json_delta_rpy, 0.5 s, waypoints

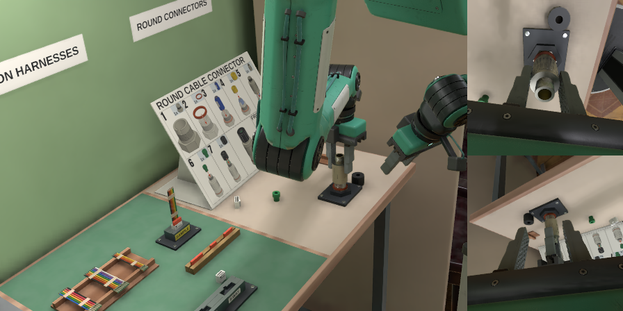R 210 -58 955, 56 0 -83, 0 100 0, 45. L 382 -58 879, -1 0 -100, -97 -25 1, 34. Base. Camera -498 709 1528, 78 -43 -46, -52 -85 -9

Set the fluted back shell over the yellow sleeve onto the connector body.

{"right": {"position": {"x": 0.0, "y": 0.9, "z": 0.0}}, "left": {"position": {"x": -0.6, "y": -0.4, "z": -9.7}, "grip": 0.22}, "base": {"forward": -0.1, "left": -0.3, "turn_left": 0.0}}
